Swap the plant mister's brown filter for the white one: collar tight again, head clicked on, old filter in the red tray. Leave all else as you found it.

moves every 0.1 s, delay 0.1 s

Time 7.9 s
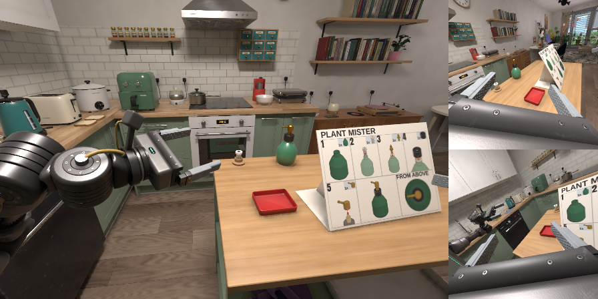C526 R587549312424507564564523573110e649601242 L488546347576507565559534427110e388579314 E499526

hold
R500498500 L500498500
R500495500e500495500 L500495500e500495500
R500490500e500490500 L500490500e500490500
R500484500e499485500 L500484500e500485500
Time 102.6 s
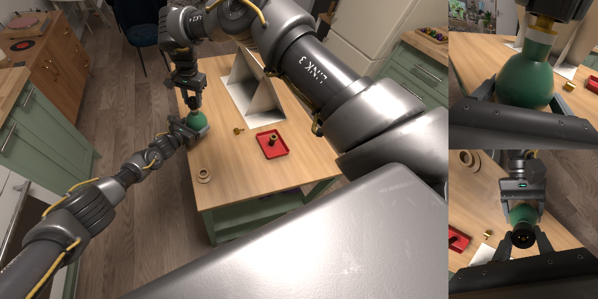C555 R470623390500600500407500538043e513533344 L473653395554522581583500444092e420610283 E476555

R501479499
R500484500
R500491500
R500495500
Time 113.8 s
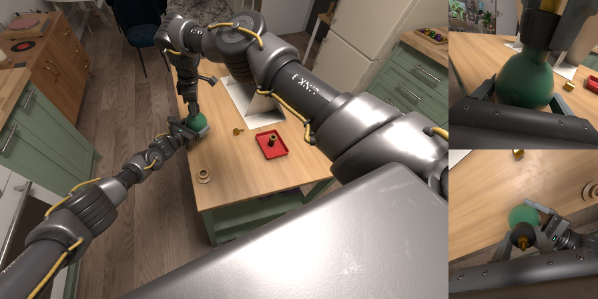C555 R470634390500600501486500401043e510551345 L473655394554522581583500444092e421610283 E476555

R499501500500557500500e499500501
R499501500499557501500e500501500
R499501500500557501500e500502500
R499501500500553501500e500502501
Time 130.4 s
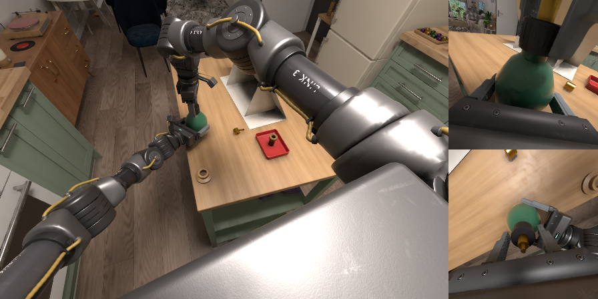C555 R470633390500600500515500401057e511545345 L473653395554522581583500444092e419610283 E476555

R500500500500446500500e500500501
R500499500500445500500e499501500
R500500500500445500500e499503500
R500500500500445500500e499502500
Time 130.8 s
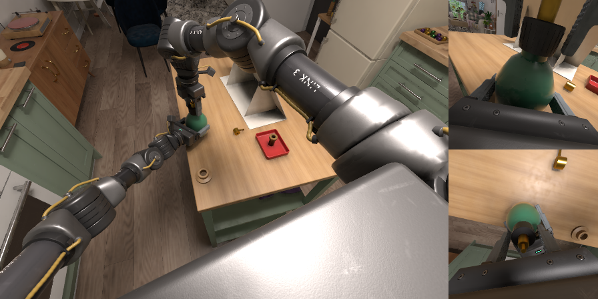C555 R470633390500600500579500439057e511546345 L473653395554522581583500444092e419610283 E476555

R500500500500445500500e499500500
R500500499500446500500e500498500
R501499500500445500500e500498500
R501499500500446500500e500501501
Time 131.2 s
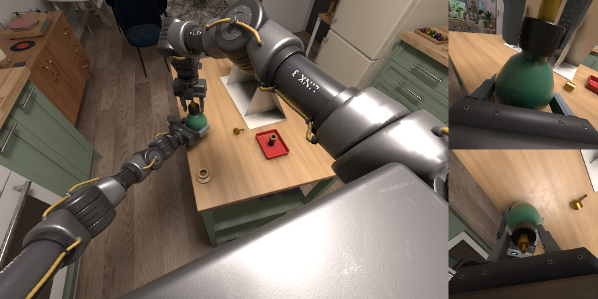C555 R470633390500600500599500511057e511545345 L473653395554522581583500444092e419610283 E476555

R500500500500445500500e499501500
R500501500500446500500e499501500
R500500500500445500500e499500500
R500499500500445500500e500500502
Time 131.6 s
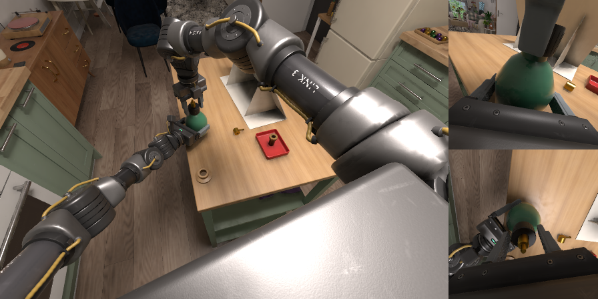C555 R470633390500600500563500577057e511545345 L473653395554522581583500444092e419610283 E476555

R500500500500446500500e500500502
R500500500500446500500e500499501
R500500500500445500500e500500501
R500500500500445500500
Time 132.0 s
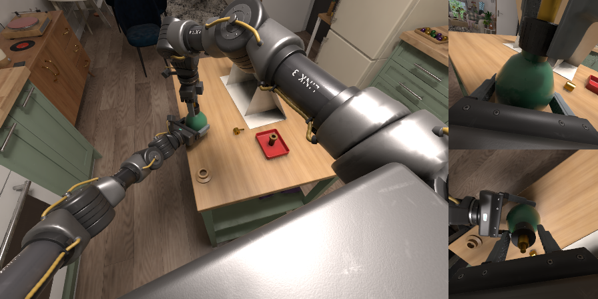C555 R470633390500600500492500600057e511545345 L473653395554522581583500444092e419610283 E476555

R500500500500445500500e502493502
R500499500500446500500
R501500500500449500500
R501500500500467500500
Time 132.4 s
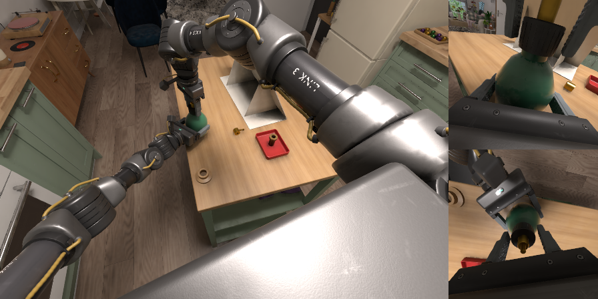C555 R470633390500600500425500566057e511542345 L473653395554522581583500444092e420610283 E476555

R500500499500486500500
R500499500
hold
hold
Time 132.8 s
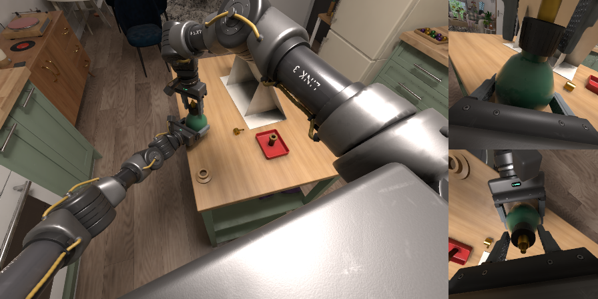C555 R470633390500600500413500549057e511541345 L473653395554522581583500444092e419610283 E476555

hold
R500500500500500500460
R500500500500500500460
R500500499500500500460
hold
R500500500500500500460
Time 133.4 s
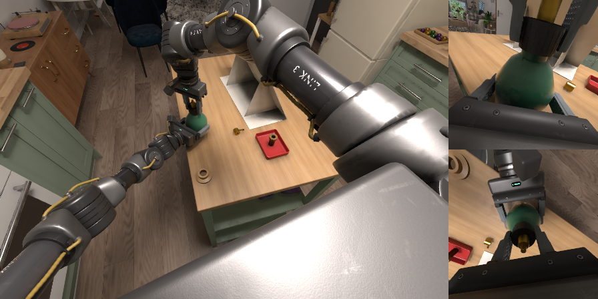C555 R470633390500600500413500549043e511541345 L473653395554522581583500444092e419610283 E476555

R500500500500500500490
R500500500500504500490
R500500500500522500490
R500500500500542500500
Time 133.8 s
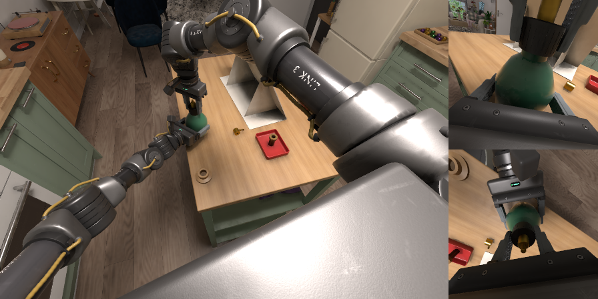C555 R470633390500600500419500559043e511541345 L473653395554522581583500444092e419610283 E476555

R500500500500553501500
R500500500500556501500
R500500500500556500500
R499500500500556500500
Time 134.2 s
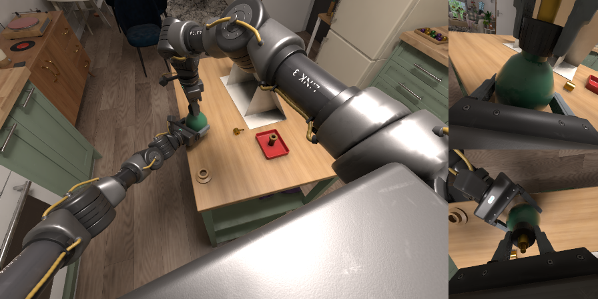C555 R470633390500600500483500599043e510546345 L473653394555522581583500444092e419610283 E476555

R499500500500555500500
R500500499500556500500
R500500499500556501500e502505501
R500500499500556501500e504500502
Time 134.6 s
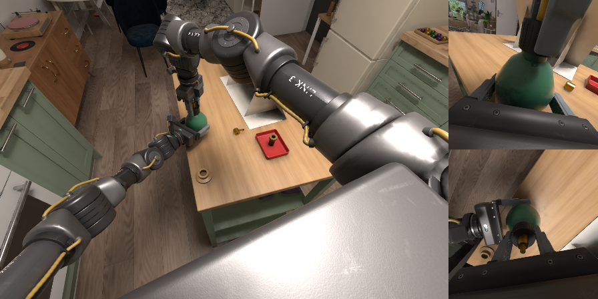C555 R470634390500600500557500582043e509551344 L473654394554522581583500444092e420610283 E476555

R500500500500556500500e502497501 Le499501500
R499500500500554500500
R499500500500548500500e501499500
R499500500500541500500
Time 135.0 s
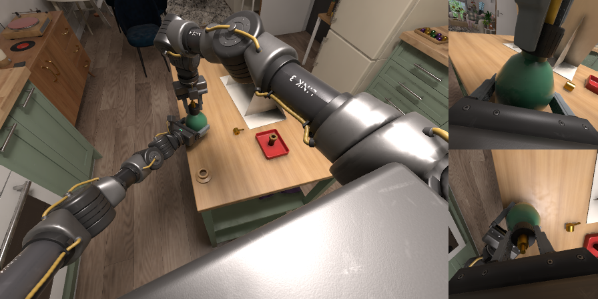C555 R470633390500600500598500521043e509550344 L473653395554522581583500444092e419610283 E476555

R500500499500536500500e502497501
R500500499500536500500
R500500500500536500500e501499501
R499500500500535500500
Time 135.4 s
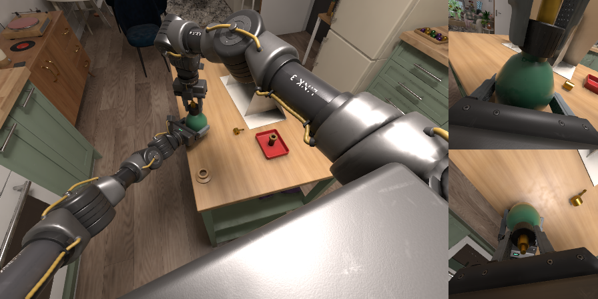C555 R470634390500600500596500473043e509550345 L473653394556522580582500442092e419609283 E476555

R499500499500524500500
R499500499
hold
hold
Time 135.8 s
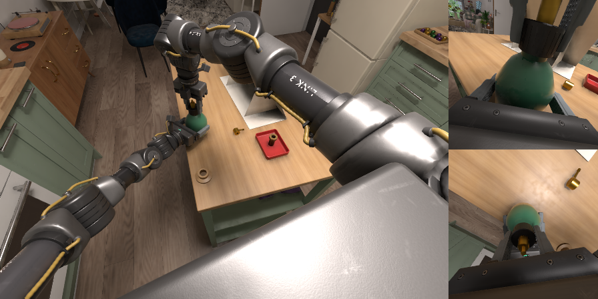C555 R470634391500600500589500455043e509550344 L473653394556522580582500442092e419609283 E476555

R499500499500502500521
hold
hold
hold
hold
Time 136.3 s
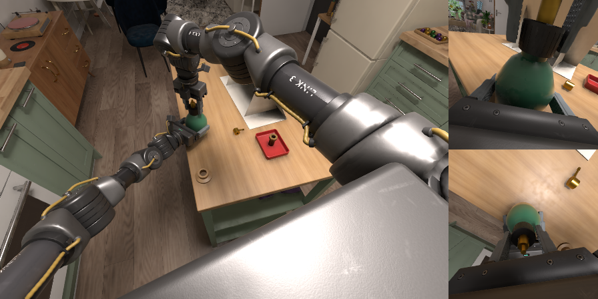C555 R470634390500600500589500454063e509551344 L473653395555522581583500444092e419610283 E476555

hold
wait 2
R500497500
R500486500499496501500e504486501
R500473500497493501500e501477500 Le501500500
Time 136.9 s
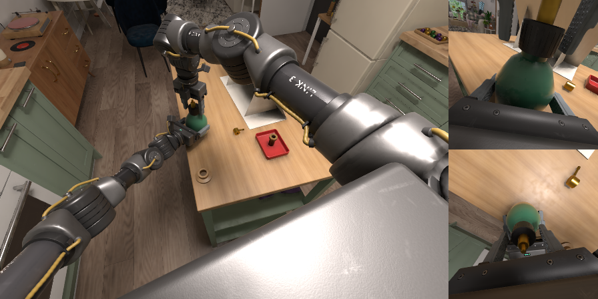C555 R470633390500600500589500454064e509549344 L473653395554522581583500444092e420609283 E476555

R501464499496491500500
R501462497496490500500
R504462498496489500500e499473496
R511467498495488500500e505474499
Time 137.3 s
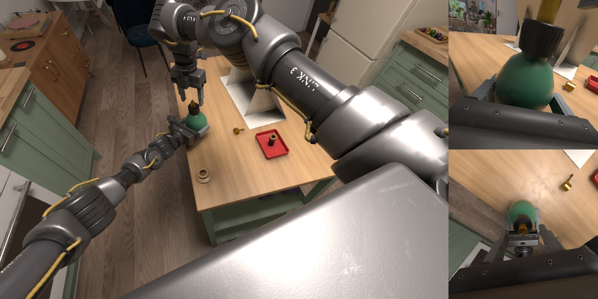C555 R470619390500600495594499466064e508538343 L473653395554522581583500444092e420610283 E476555

R524478497494488500500e517476505
R535491497494487500500
R545506497494486500500
R549518496493485501500
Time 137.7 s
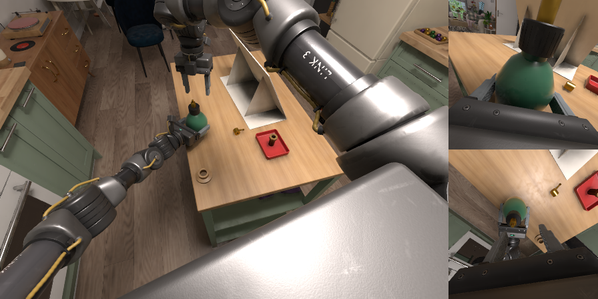C555 R481611389501599487599497483064e519530347 L473653395554522581583500444092e420610283 E476555

R549529495493485501500
R544535496494485500500
R540539496494485500500
R538542496494485500500e517529509
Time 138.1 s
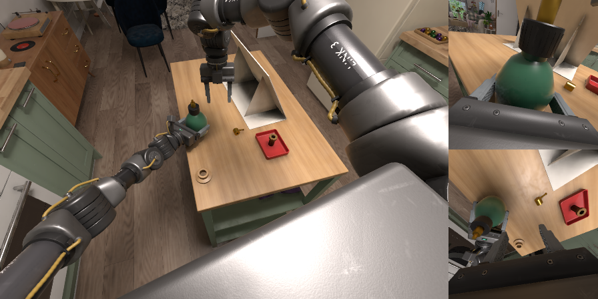C555 R499623387504598479600497505064e532535352 L473653394554522581583500444092e419610283 E476555

R533545497494486500500e511535508
R528547498494486500500e500538505
R518542498495487500500e491537501
R509535498496489500500e485535497
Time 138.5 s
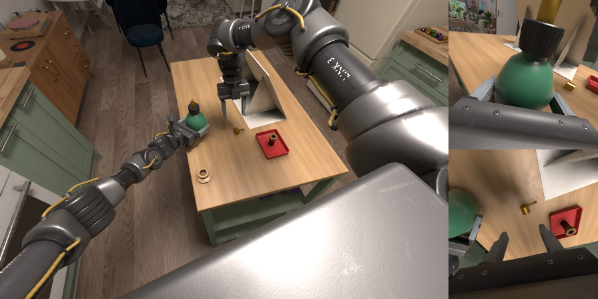C555 R512642386508596472597499525064e534549354 L473653394554522581583500444092e419610283 E476555

R503523498498493500500e488526497
R501513500499496500500e491515497
R501505500
R500502500
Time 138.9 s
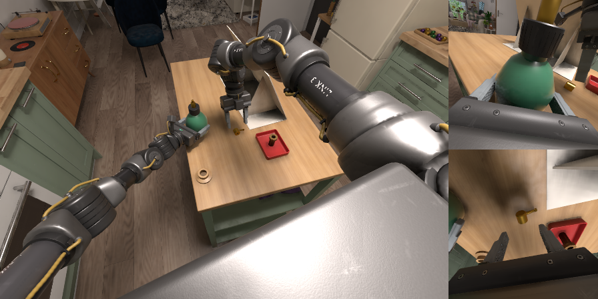C555 R514650385511595469594500534064e530557353 L473653395554522581583500444092e419610283 E476555

hold
hold
hold
R501511498500500500486
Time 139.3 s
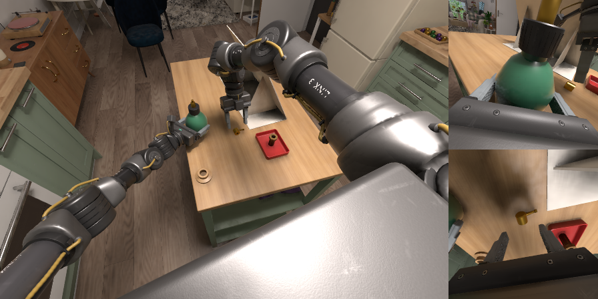C555 R514651385511595470594500534064e530557353 L473653395554522581583500444092e419610283 E476555

R502522496
R502527495
R501523497500501500500
R501517498
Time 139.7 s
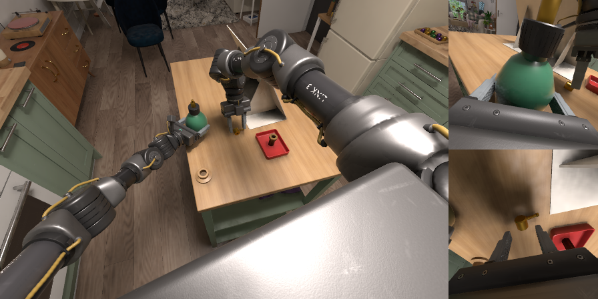C555 R514659384511595469594500534050e529564352 L473653394554522581583500444092e419610283 E476555

R501512498
hold
hold
hold
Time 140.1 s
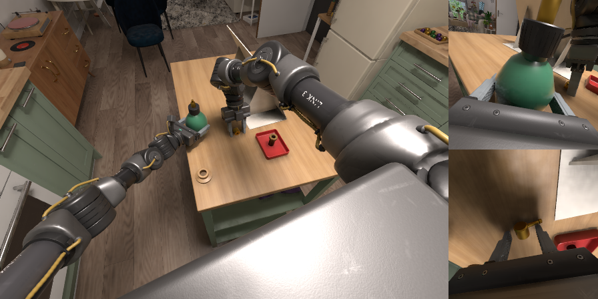C555 R514663383511595469594500533050e529566352 L473653395554522581583500444092e419610283 E476555

R500500500500500500460
R500500500500500500460
R500500500500500500460
R500500500500500500461
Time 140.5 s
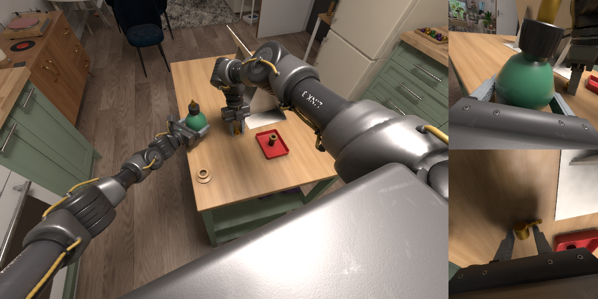C555 R514663383511595469594500533025e529566352 L473653395554522581583500444092e419610283 E476555

hold
hold
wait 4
R500484499
R500467499
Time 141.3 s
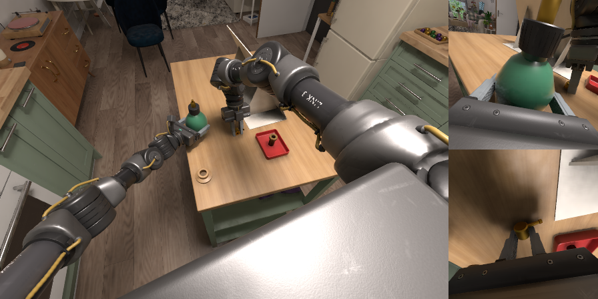C555 R514661383511594469594500533024e530565352 L473653395554522581583500444092e419610283 E476555

R500451501
R500445500
R500442500
R499444500
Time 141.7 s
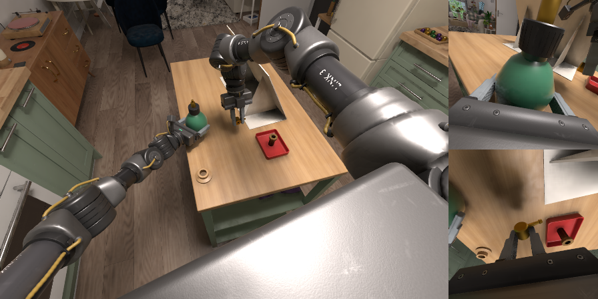C555 R514640384511595470594500533024e536547355 L473653395554522581583500444092e420610283 E476555

R495454500500500501500
R491468500502499502500
R489481501507497505500
R487490503512496508500
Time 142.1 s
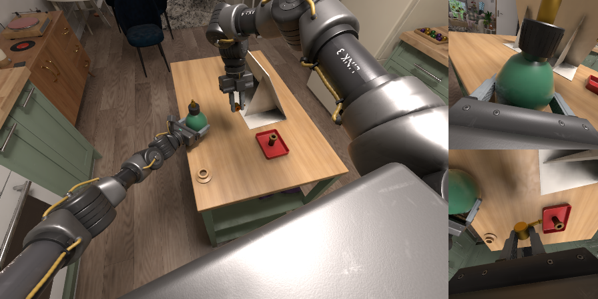C555 R511626384508596474594501535024e540536354 L473653395554522581583500444092e420610283 E476555

R486493504515495511500
R485494504515495512500
R483495504515495512500
R481496504515495512500
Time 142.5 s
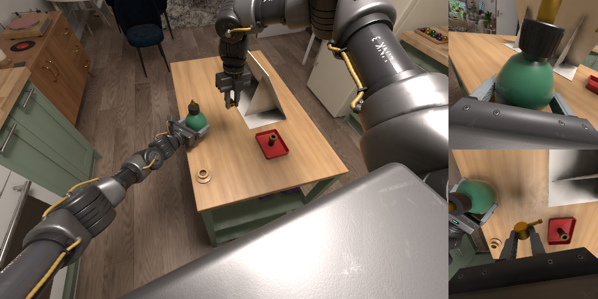C555 R505624385495600495590507543024e555532355 L473653395554522581583500444092e419610283 E476555

R480496504516495512500
R481496504516495512500
R481497504515495512500
R481497504515495511500
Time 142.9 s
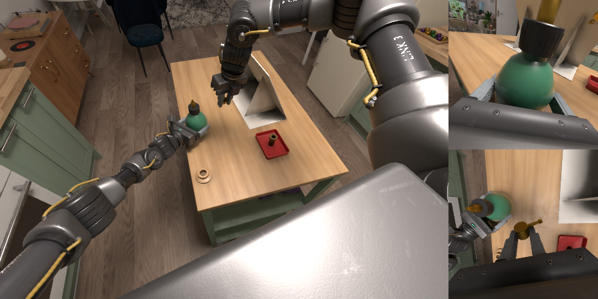C555 R497622387478596516585511551024e565533354 L473653395554522581583500444092e419610283 E476555

R481497503515495511500
R480496503516495511500e516506499
R481495503515495512500e515507499
R480495503515495512500
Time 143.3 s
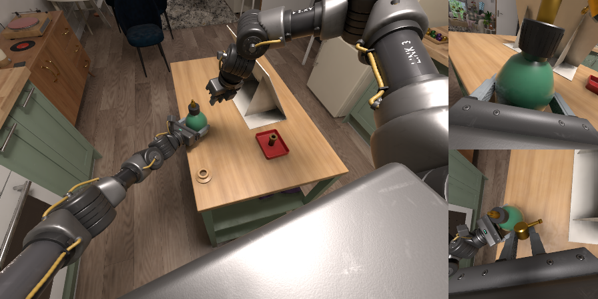C555 R489621389463586534580511559024e571536354 L473653395554522581583500444092e419610283 E476555

R481495503515495512500
R481495502516495511500
R481494502516494512500
R481495502516494512500
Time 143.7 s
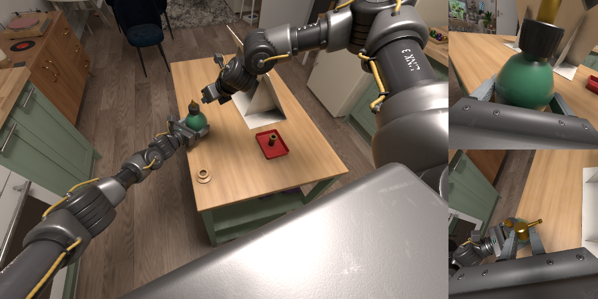C555 R481619390447571548574509567024e576543354 L473653395554522581583500444092e419610283 E476555

R481494502516495512500
R481494501516495512500
R481494501515495512500
R482494501515495511500
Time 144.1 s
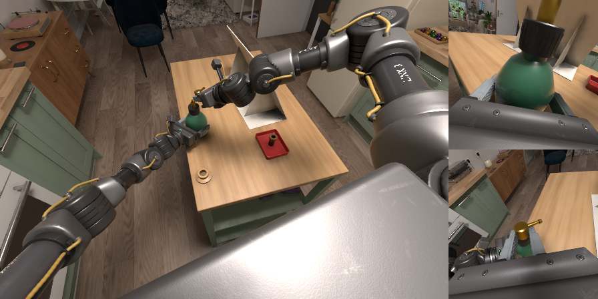C555 R474616391434550557567505574024e579554354 L473653395554522581583500444092e419610283 E476555

R484494501514495510500
R488495500512496508500e497520499
R493497500507498505500
hold
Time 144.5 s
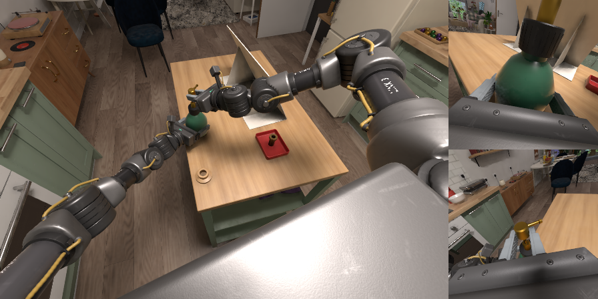C555 R469614391427533560564500577024e578562353 L473653395554522581583500444092e419610283 E476555

hold
R499501499
hold
R500502500
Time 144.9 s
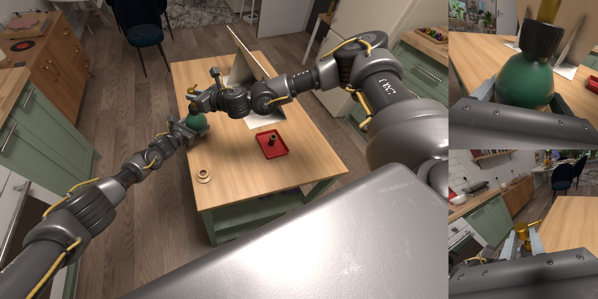C555 R469614391427533560563500577024e578562353 L473653395554522581583500444092e419610283 E476555

R500506500
R500510500
R500511500
R500511500
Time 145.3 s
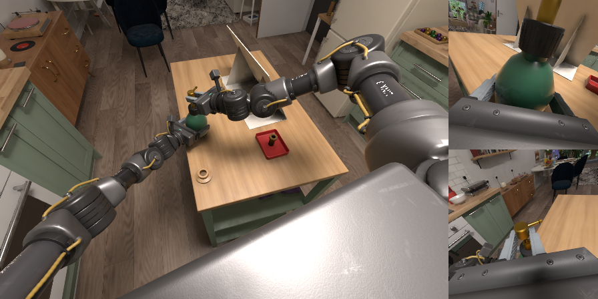C555 R469618391427533560563500577024e577564353 L473653395554522581583500444092e419610283 E476555

R500511499
R500511499
R501511500
R500510500
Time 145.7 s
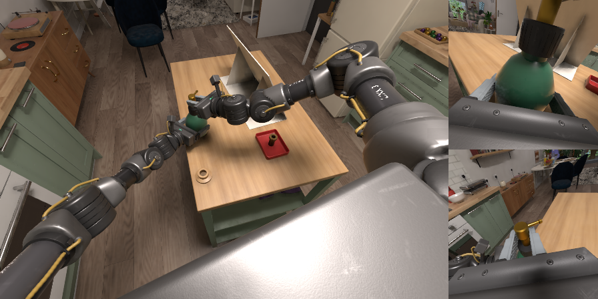C555 R469622391427533560564500577024e576568353 L473653395554522581583500444092e419610283 E476555

R500507500
R500507499500500500500
hold
hold
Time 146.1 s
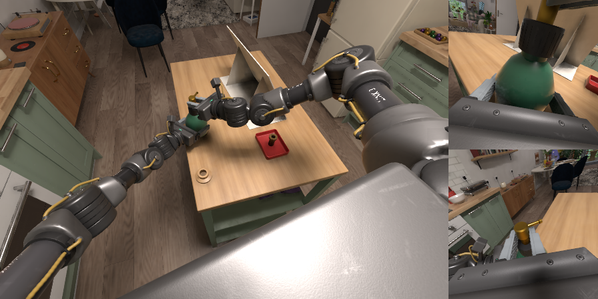C555 R469623392427531560564501577024e576570353 L473653395554522581583500444092e420610283 E476555

hold
R500502499
R500498499
R500497499499499499500
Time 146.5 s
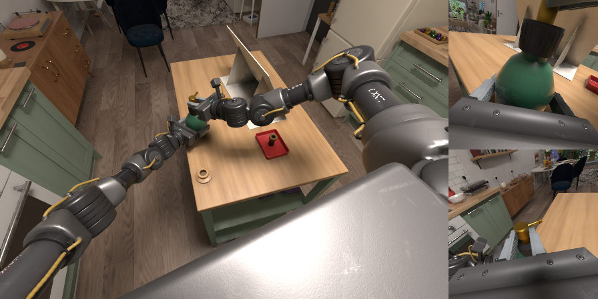C555 R469623391427532560564500577024e576569353 L473653395554522581583500444092e419610283 E476555

hold
R500497499
hold
hold
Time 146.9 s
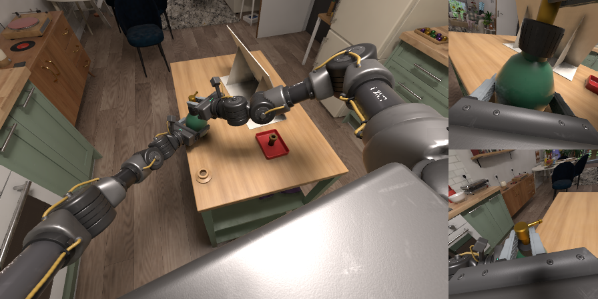C555 R469622391427533559563501578024e577568353 L473653394554522581583500444092e419610283 E476555

R500494500
R500489500
R500488500
R500492500
hold
